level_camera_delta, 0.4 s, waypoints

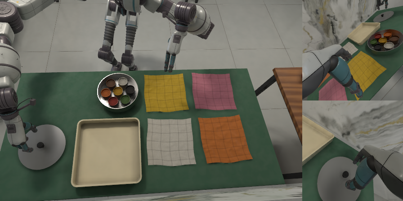R -528 933 214, 2 100 0, 5 0 -100, 48, tips 21 11 153, 22 105 154, 9 54 93. L 149 840 653, 0 100 0, 22 0 98, 119, tips 21 13 152, 30 -130 154, 6 -130 154. Base. Camera 1850, 5 90 42, 100 -5 0

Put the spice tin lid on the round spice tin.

R498520496499500501500t500500500i500499500m500500499 L500500500500500500500 B500500500
